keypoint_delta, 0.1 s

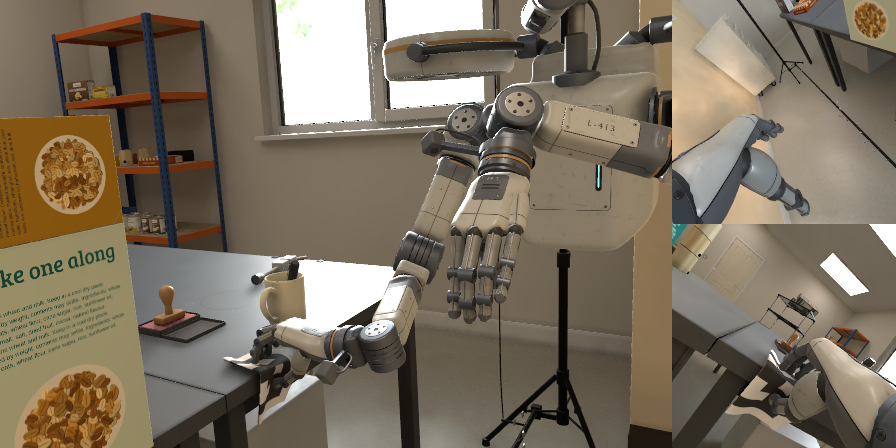R -139 402 911, -59 73 36, -61 -69 39, 38, tips 16 23 124, 21 76 125, 4 78 125, -12 76 122, -28 78 109. L 150 205 641, 0 100 0, 54 0 84, 96, tips 15 12 123, 21 -106 124, 4 -106 125, -13 -107 122, -28 -104 102. Camera 1136, -1 17 98, 100 7 0

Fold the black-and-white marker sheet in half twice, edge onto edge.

R504495498492493505506507496t500507499i500495500m500495500r500495500l500495500
